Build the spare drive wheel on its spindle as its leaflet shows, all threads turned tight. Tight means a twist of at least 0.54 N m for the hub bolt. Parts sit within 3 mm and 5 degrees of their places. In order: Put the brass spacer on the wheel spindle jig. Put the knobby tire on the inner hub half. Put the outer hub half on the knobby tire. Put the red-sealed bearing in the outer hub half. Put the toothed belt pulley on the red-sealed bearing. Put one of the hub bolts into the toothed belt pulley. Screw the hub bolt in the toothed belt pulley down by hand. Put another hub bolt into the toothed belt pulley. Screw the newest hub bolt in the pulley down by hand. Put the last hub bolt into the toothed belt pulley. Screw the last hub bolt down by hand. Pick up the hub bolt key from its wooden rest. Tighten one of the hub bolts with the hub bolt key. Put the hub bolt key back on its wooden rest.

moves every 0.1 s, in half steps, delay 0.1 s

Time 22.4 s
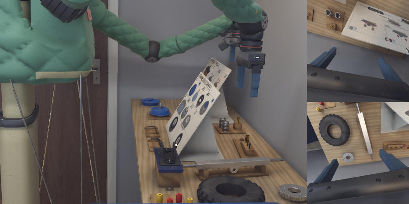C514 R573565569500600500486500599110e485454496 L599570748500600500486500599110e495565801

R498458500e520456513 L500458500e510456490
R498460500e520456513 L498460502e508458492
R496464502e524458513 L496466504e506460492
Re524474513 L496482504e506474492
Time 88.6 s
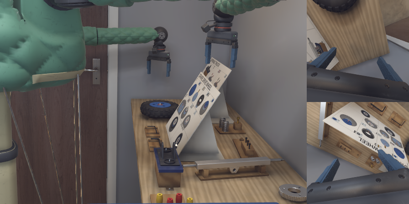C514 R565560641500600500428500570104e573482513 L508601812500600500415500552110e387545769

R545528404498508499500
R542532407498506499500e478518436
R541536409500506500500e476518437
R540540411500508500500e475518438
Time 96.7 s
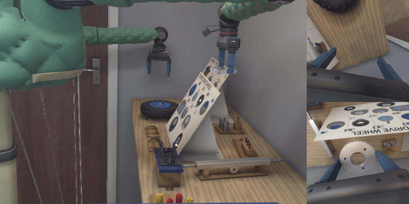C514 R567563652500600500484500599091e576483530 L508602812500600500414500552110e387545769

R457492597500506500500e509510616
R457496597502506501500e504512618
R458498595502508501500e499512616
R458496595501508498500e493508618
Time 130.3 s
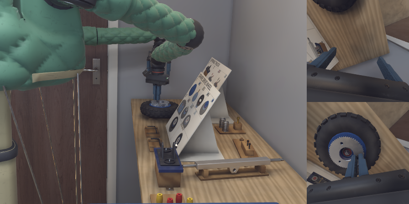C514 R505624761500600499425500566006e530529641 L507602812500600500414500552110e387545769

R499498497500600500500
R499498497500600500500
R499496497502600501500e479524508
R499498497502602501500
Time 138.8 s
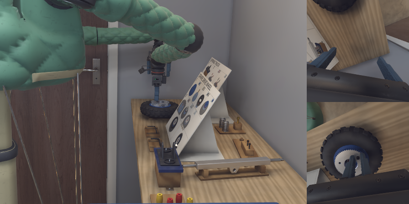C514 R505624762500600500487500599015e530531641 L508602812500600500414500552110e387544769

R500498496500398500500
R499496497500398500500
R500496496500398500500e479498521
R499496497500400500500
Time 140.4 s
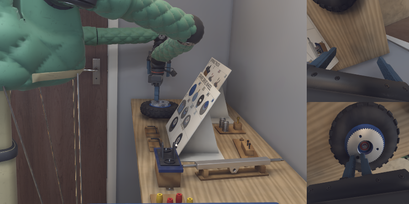C514 R505624761500600499507499400015e530524643 L507602812500600500414500552110e387544769

R498498495500400500500
R499496497501402498500e477508516
R499496497500406500500
R499496497500442500500
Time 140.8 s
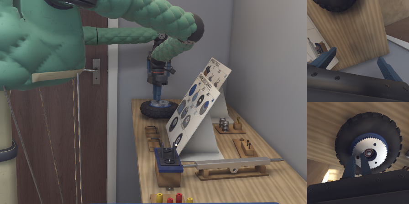C514 R505624761500600500574500432015e530523644 L507602812500600500414500552110e387544769

R500498496500478500500
R500496496
R499496497502500501485
R499496497
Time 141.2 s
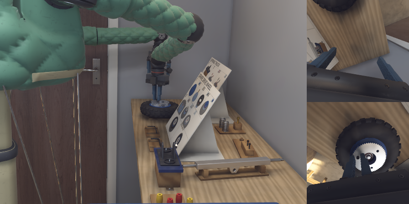C514 R505624761500600500585500447015e530523644 L507602812500600500414500552110e387544769

hold
hold
hold
hold
R499496497500544500500e477510516
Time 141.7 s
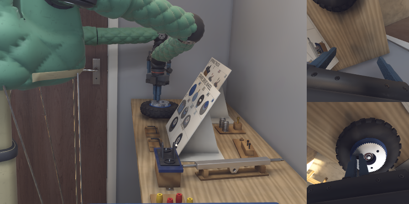C514 R505624761500600500585500447007e530523643 L508602812500600500414500552110e387544769

R499496497500586500500
R497496497500598500500
R497496497500600500500e478516514
R499496497500600500500
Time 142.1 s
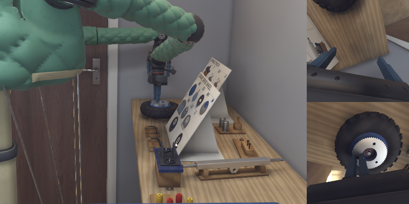C514 R505624761500600500539500408007e530524643 L508602812500600500415500552110e387544769

R497496497500602500500
R499496497500602500500e476518514
R499496497500600500500
R497496497500600500500e477520512
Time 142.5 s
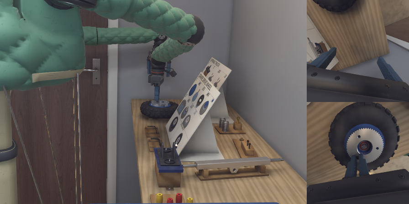C514 R505624761500600500464500407007e530525643 L508601812500600500414500552110e387544769

R497496497500602500500
R499496497500600500500e476518514
R499496497500600500500
R499496497500600500500e477518512
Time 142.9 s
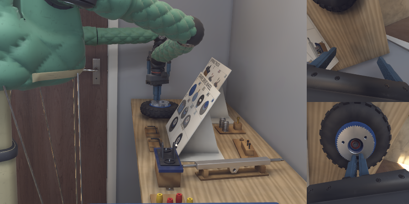C514 R505624761500600500409500458007e530527643 L508602812500600500414500552110e387544769

R499496497502602501500
R499496497502600501500e479518513
R497496497500600500500
R497496497500598500500
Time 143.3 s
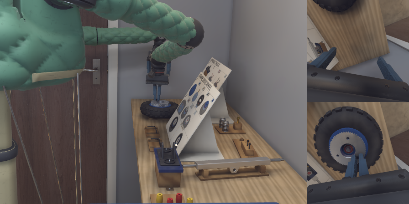C514 R505624761500600500406500534007e530528642 L507602812500600500414500552110e387544769

R497496497500600500500e478516514
R499496497500600500500
R499496497500602500500
R499496497503600499500e478522510
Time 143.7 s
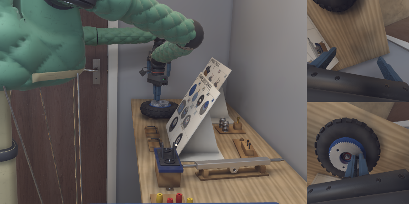C514 R505624761500600499455501590007e529530641 L508602812500600500415500552110e387545769

R499496497503602499500
R499496497500600500500e475520511
R497496497500600500500
R497496497502598501500e479518513
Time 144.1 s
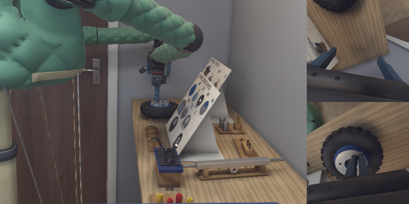C514 R505624761500600499531501595007e529533641 L507602812500600500414500552110e387544769

R497496497502592501500
R500496496500560500500
R500496496
hold
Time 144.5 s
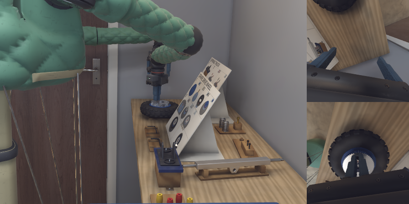C514 R505624762500600500576500565007e529534640 L507602812500600500414500552110e387544769

R500496496500500500500
R500496496500500500510
R500496496500500500509
hold
hold
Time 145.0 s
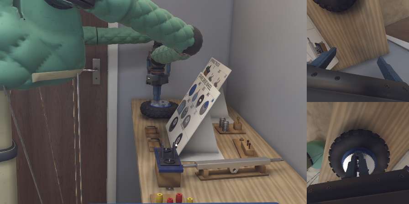C514 R505624761500600500576500565017e529535640 L507602812500600500414500552110e387544769

R499492497
R500474496
R505452489500496500508
R521436468500484500500e528470486
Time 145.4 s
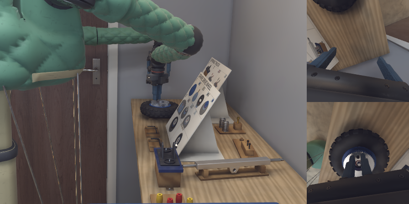C514 R505621761500600500576500566016e531532639 L508602812500600500415500552110e387544769

R534428447500474500500e548462467
R542428436500470500500e552464457
R544428432500466500500e551466455
R546426431499464502500e550464452
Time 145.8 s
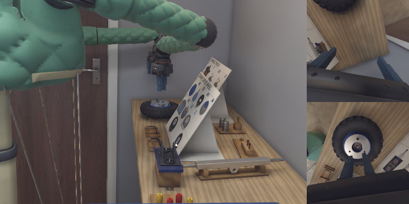C514 R513606750500600500561499579024e546522626 L508601812500600500415500552110e387544769

R545428433499466502500e545464452
R545426433500466500500
R544430432497466501500
R546432431497466501500
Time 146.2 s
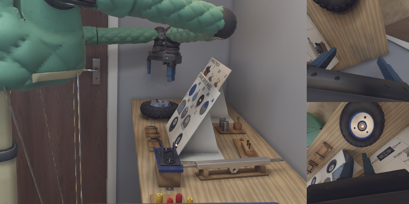C514 R524591736500600501538499592024e558513612 L507602812500600500414500552110e387545769

R547434429500466500500e534462448
R551436424500464500500
R552442423497464501500
R554448419497464501500
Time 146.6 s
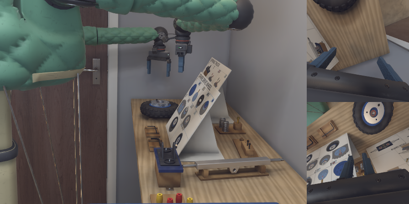C514 R535577721500600501513499599024e567504595 L508602812500600500414500552110e387544769

R554454419499464502500e526478433
R557462416500464500500e524480427
R558468414500462500500e521486424
R556476413497464501500e517490429
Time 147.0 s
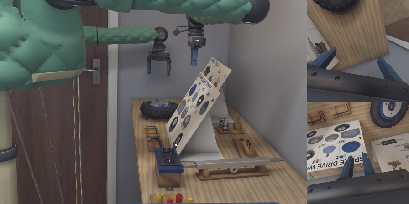C514 R547568703500600501485499599024e574498576 L508601812500600500414500552110e387544769

R560482411498464499500e515492423
R561488413500466500500e511494426
R562494411500466500500e508502424
R559502412500464500500e504508427
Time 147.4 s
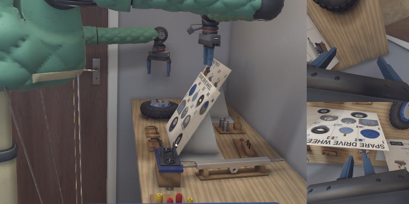C514 R561566685500600500459500591024e577496556 L508602812500600500414500552110e387544769

R558512414500464500500e502506433
R559526412497462501500e500508432
R555534417498460499500
R551546424500460500500
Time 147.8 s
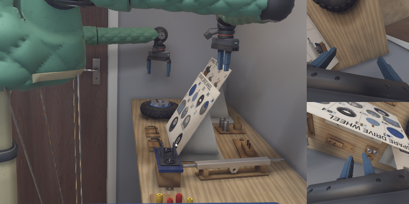C514 R574570666500600500435500576024e577497538 L507602812500600500414500552110e387545769

R549558425500460500500
R543566434500460500500e493528462
R540574441500462500500e494528475
R534582449500464500500e494534484
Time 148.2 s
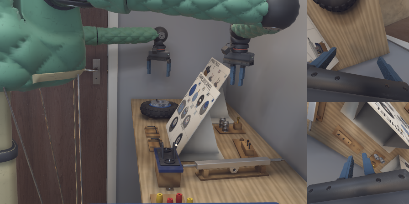C514 R584583652500600500415500552024e575502526 L508601812500600500414500552110e387544769

R529590454500464500500e494540493
R526588461501466498500e495542502
R523592462501466498500e495542506
R519592467501466498500e496540514
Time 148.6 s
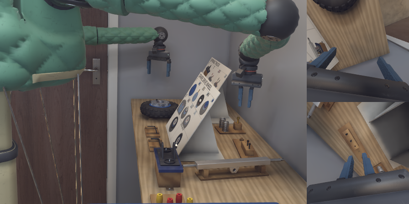C514 R591604642500600500404500527024e574509522 L508601812500600500414500552110e387544769

R517586472500470500500e496540518
R511572481500474500500e497536521
R505552489501482498500
R501524494501492498500
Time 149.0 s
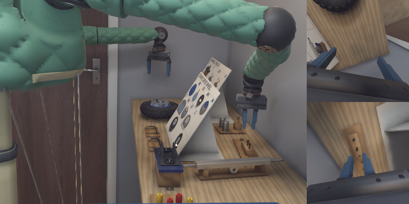C514 R595622638500600500400500506024e573516522 L508602812500600500415500552110e387545769

R497506497
hold
hold
R499514497
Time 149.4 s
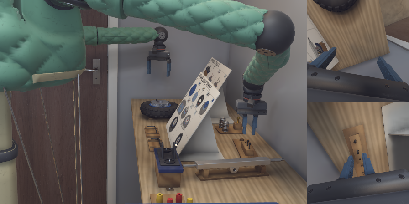C514 R595624637500600500400500504024e573516522 L508601812500600500414500552110e387545769

R500532500
R500536500
R501526498
R497514497
